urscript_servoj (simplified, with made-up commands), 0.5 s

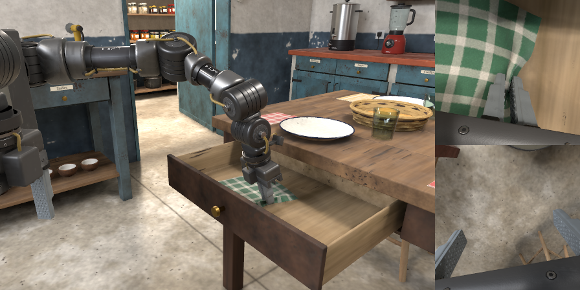R joints 139 29 -124 139 -54 22 -166, 367 -212 842, 0 0 -100, 0 100 0, 110. L joints 95 17 -119 64 -65 -2 -4, 687 267 649, 24 18 -95, 59 -81 0, 9. Torso joints 503. Camera 656 -510 1084, -12 93 -35, 99 13 0
right: servoj([2.4306, 0.5054, -2.1716, 2.4316, -0.9391, 0.3921, -2.8886])
right: rq_move(0)
left: servoj([1.6503, 0.2966, -2.0743, 1.1234, -1.1391, -0.0326, -0.0702])
left: rq_move(235)
set_torso([0.503])

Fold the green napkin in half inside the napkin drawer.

right: servoj([2.4304, 0.5044, -2.1714, 2.4303, -0.9392, 0.3931, -2.8886])
left: servoj([1.6640, 0.3132, -2.0694, 1.1526, -1.1486, -0.0378, -0.0627])
left: rq_move(242)
